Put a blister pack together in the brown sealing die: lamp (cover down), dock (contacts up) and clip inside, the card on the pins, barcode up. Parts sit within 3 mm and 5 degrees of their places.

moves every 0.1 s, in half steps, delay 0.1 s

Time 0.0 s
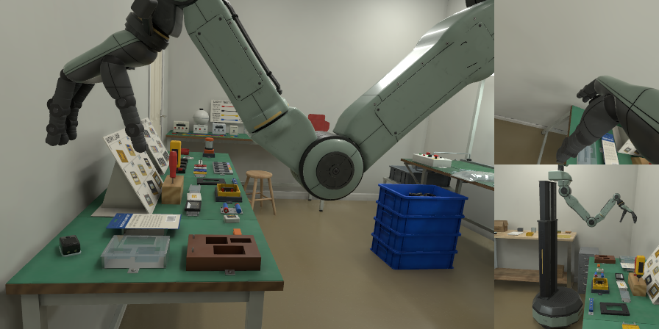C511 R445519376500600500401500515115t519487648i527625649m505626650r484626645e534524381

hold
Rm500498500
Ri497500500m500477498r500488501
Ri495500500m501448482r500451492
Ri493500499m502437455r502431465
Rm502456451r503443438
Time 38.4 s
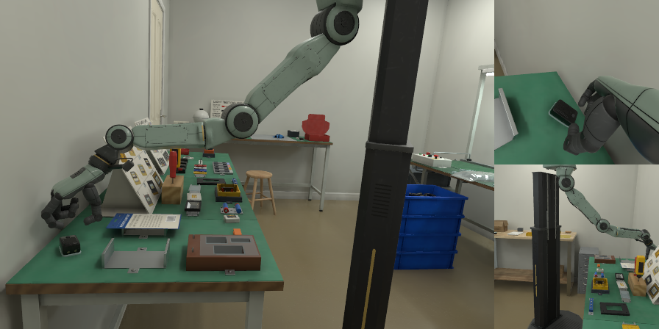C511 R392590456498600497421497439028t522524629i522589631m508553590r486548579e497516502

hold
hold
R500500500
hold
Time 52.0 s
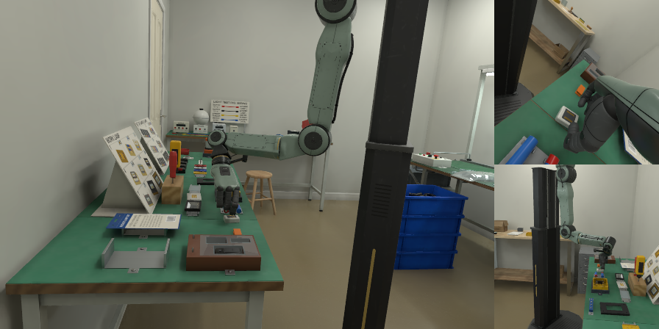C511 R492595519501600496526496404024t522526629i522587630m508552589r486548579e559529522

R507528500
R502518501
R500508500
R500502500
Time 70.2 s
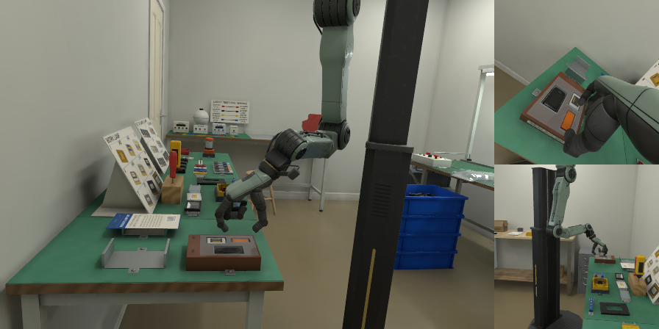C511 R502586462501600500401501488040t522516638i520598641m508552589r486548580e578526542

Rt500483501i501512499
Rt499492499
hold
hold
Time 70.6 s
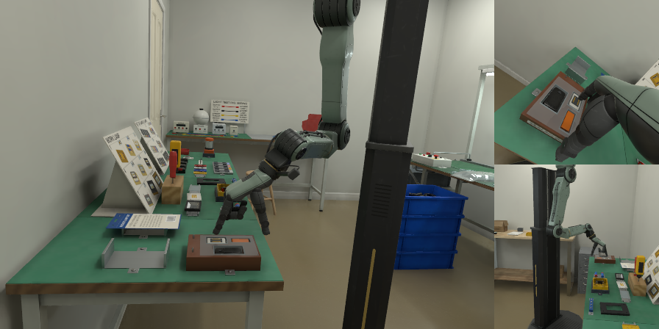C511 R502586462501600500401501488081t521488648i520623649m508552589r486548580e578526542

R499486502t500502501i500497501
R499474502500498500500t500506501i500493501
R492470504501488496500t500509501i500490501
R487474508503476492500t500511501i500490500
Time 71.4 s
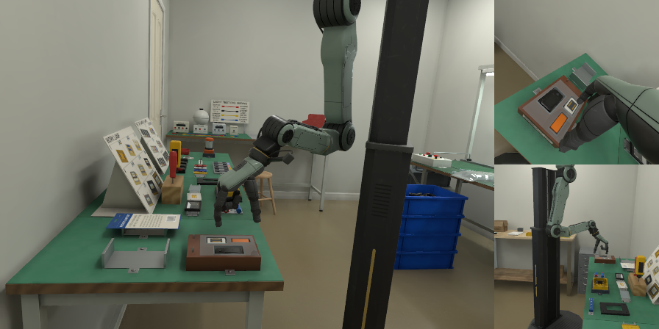C511 R499579464508600504406509466058t520502650i520606650m508552589r486548580e582526538

R481500511507466490500t499506500i499490500
R482500512508464491500t500509500i500489500
R482500512509464490500t500510500i500489500
R482500512509466490500t500511500i501489500
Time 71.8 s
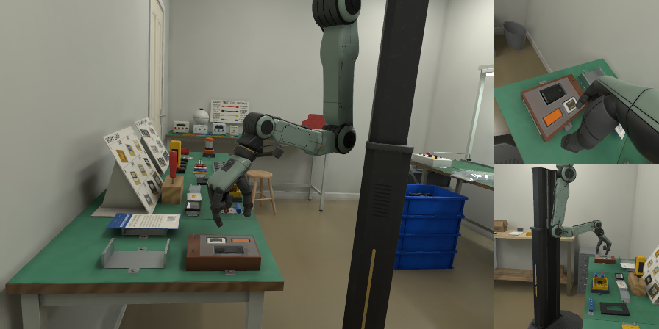C511 R495579467514598512420518443045t519508649i519592650m508552589r486548580e579527530

R483500510511466491500t500511500i501489500
R482500509512466493500t500511500
R482500509512466493500t500511500i501493500
R483500510512466493500t500511500i500495500
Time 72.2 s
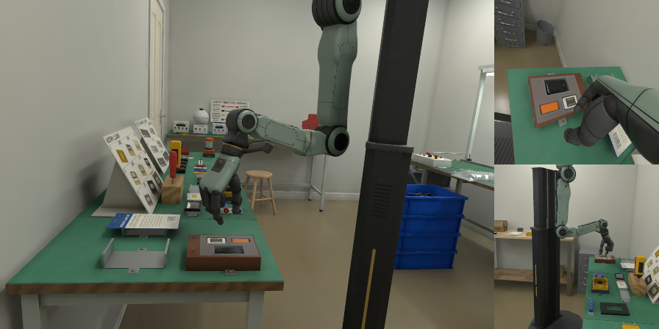C511 R491579470516596524439529426025t519522649i520579650m508552589r486548580e571529524

R485500512512466493500t500511500i500496500
R485500512513466495500t500504500
R483500510513466495500t501503499i501495499m500500499r500500498
R483500510512466496500t500501500i500500499m500501500r501500500
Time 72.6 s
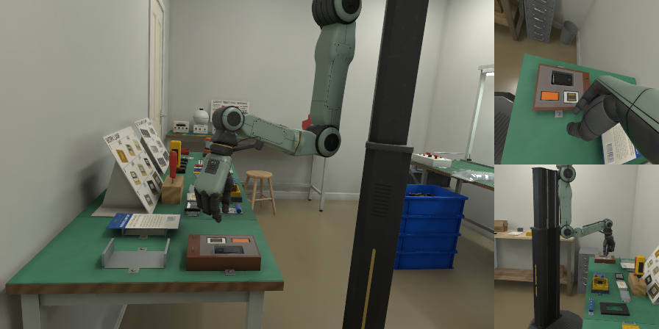C511 R488579473513593535459537417011t519534649i521574651m508552589r486548580e563529519

R486500510514464497500t500505500i500501500
R486500510514464497500t500502500i500499500r500500501
R485502512513466499500t500505498i501494498m500500497r499500497
R485502512513466502500t500501500i500501500m499500500r499500500
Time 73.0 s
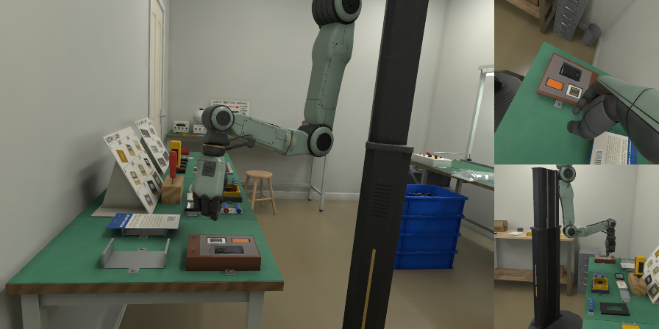C511 R484579476502588548487548413007t520537649i521573650m508553589r487548580e556529516

R487500513513466502500r500500501
R487500513513466502500m500500502
R488500511512466503500
R489500512512466503500
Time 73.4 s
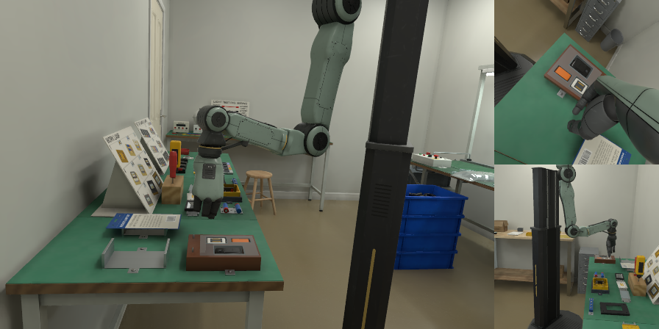C511 R480579479489583554506555417006t520538649i521573650m508553589r486548580e553528514

R488502514514466505500
R488502514513466506500
R488500514510464507500
R488500514510464507500
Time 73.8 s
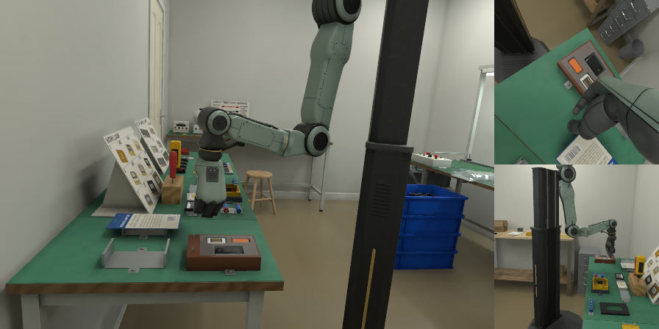C511 R476579482469576557527565429006t520538649i521573650m508553590r487548580e553528513

R487502515512466508500
R487502515510466509500
R487504515510466509500
R487506515510466509500
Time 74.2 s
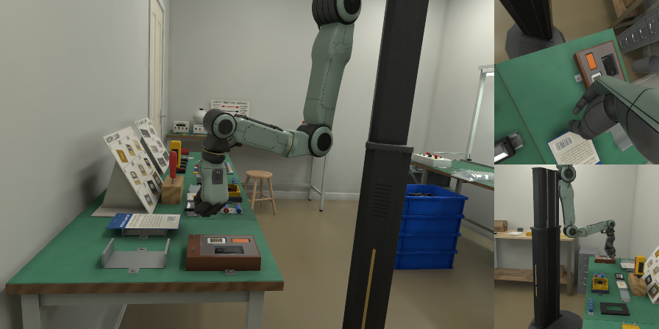C511 R473579485452570553540571442006t520538649i521573650m508553590r487548580e556529515

R487508515508466510500
R488512518507464512500
R488514518507464512500
R488514518507466512500
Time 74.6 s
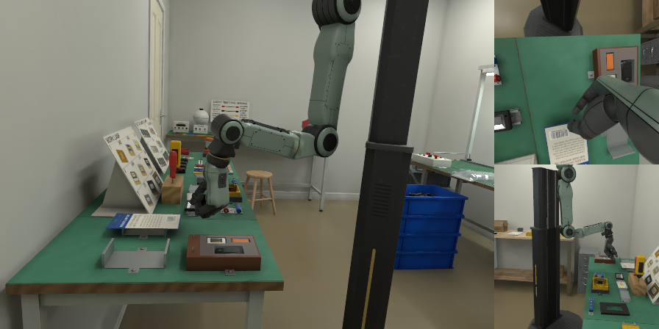C511 R468581488432562540548578461006t520538649i521573650m508553590r487548580e562529519

R488514518505466513500
R488516518504466512500
R489514517502470511500
R491510513501476510500
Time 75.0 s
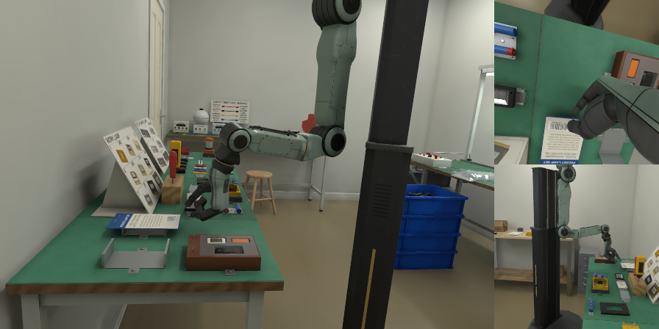C511 R465584491420555525549583475006t520538649i521573650m508553590r487548580e569529523

R494506508500484507500
R497504505501490506500
hold
hold
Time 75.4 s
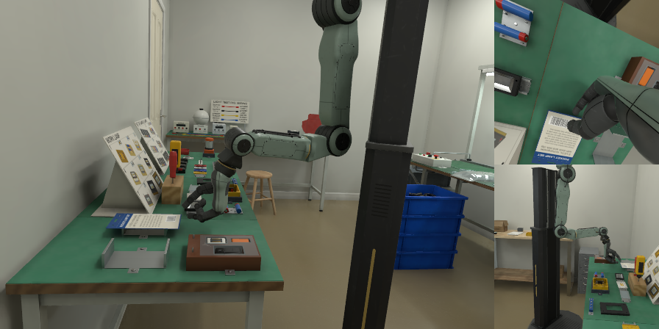C511 R463586493413549511547587484006t520538649i521573650m508553590r487548580e574528525

hold
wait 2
R496506499
R493516500498498499500
R487530498
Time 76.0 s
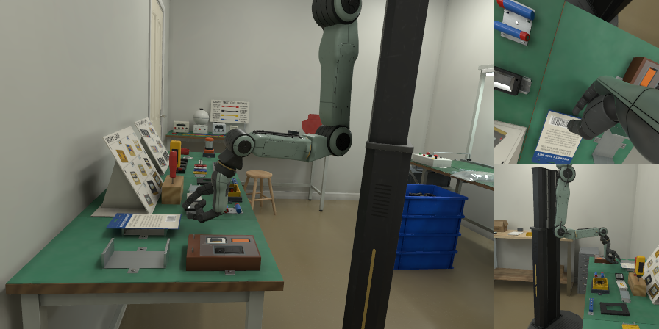C511 R463586493413548511547587484006t520538649i521573650m508553590r487548580e574528525

R482540498
R476532496
R473518497
R478508497
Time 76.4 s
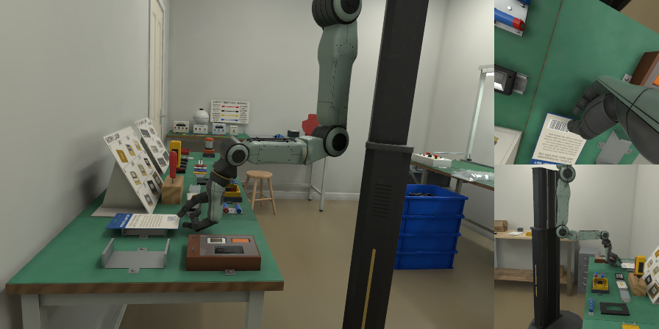C511 R459593493413549510547587484006t520538649i521573650m508553590r487548580e570529523

R486502500
R493498500
hold
R501500498501498498500
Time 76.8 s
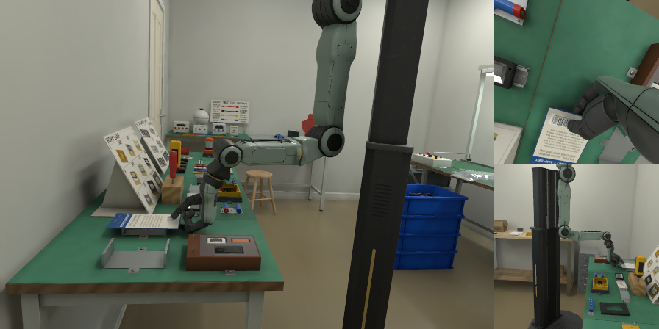C511 R455594492413549510547587484006t520538649i521573650m508553590r487548580e567529521

Rt500504500i500497500
R500500500500500500500t500506500i500496500
Ri501496500
Rt500505500i501496500
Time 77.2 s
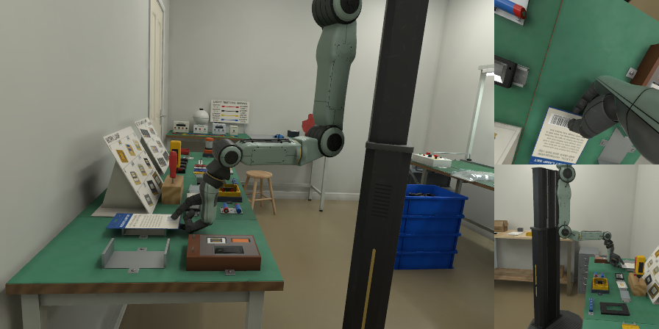C511 R455594492414549510548587485002t520541649i521571650m508553590r487548580e567529521

Rt500504500i501496500
Rt500504500i500496500
Ri500496500
Rt500503499i500498499
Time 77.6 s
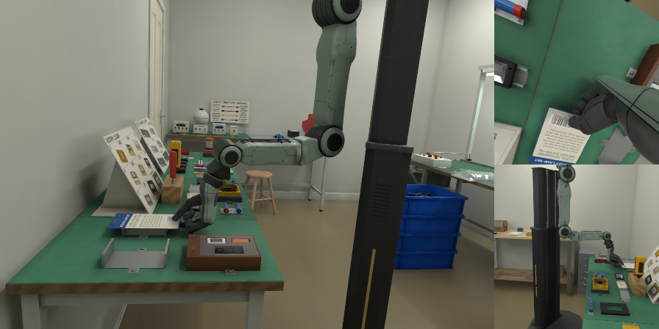C511 R455594492413549510547587485000t520546649i522567650m508553590r487548580e567529521

Rt500509497i501491497m500500498r500500498
Rt501516494i502486494m500499496r500500496
Rt502517493i503484493
Rt502517494i503484494m500500496r500500496
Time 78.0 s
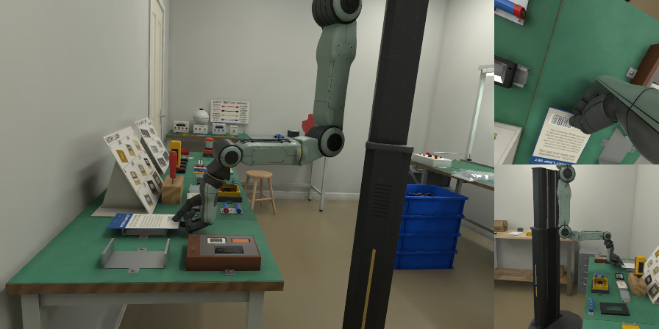C511 R455594492413549510547587485000t520548648i522564650m508552587r487549577e567529521

Ri503484494m500500496r500500497
Rm500500496r500500497
Rm500500496r500501497
R500500500499500502500
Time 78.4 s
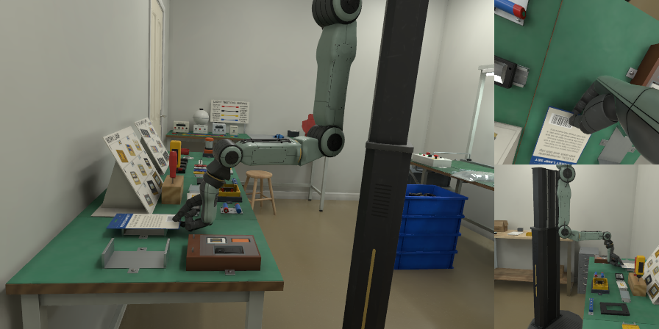C511 R455594492413549510547587485000t520549648i523564650m508552582r487549573e567529521

R500496500498500506500m500500496r500501497
R502490501498500513500
R502482501499500523500m500501497r500501497
R503474499496500531500
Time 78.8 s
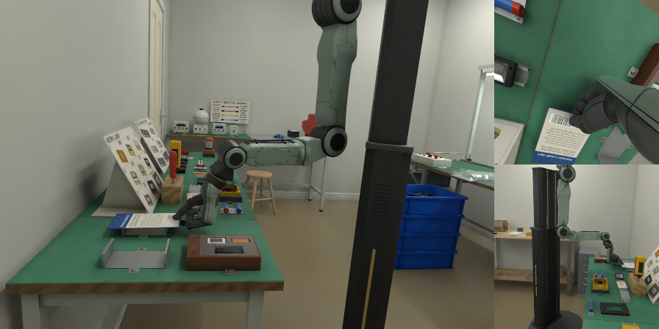C511 R455593492411544509542589484000t520549648i523564650m508552578r487550570e569529522

R504468501495500535500
R508462498494500537500m500501499r500501499
R514458493494500537500
R532464481497498529500
